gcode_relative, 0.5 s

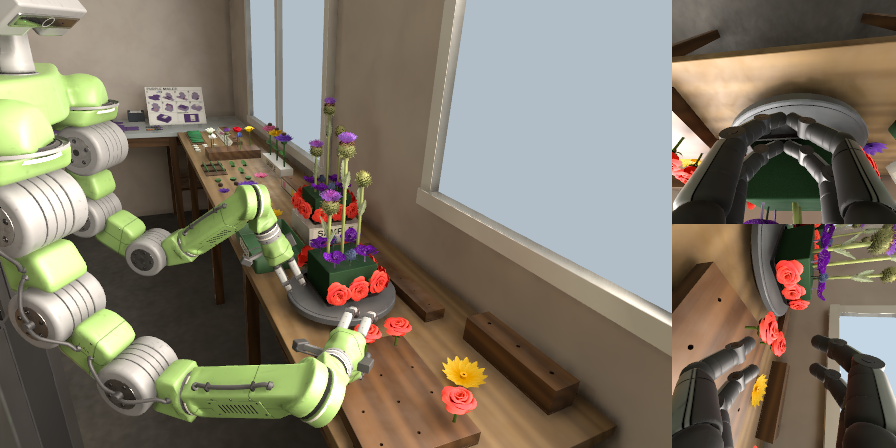R 607 -239 990, 56 77 -29, 17 24 96, 62, tips 19 -39 146, 18 39 147, -18 38 147, -18 -39 147. L 527 51 946, 41 2 -91, -5 100 0, 0, tips 18 9 145, 18 -5 146, -18 -7 145, -18 7 145. Base. Camera 355 -890 1530, 26 88 -40, 96 -26 4

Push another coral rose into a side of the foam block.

T1 G91 G1 X4.4 Y16.2 Z-27.8 A0.0 B0.0 C0.0 S44.1
T1 M100 (thumb) 0.0 9.7 -0.7
T1 M100 (index) 0.0 -9.4 0.0
T1 M100 (middle) 0.0 -9.4 0.0
T1 M100 (ring) 0.0 9.5 0.0
T2 M100 (ring) 0.0 -2.0 0.2
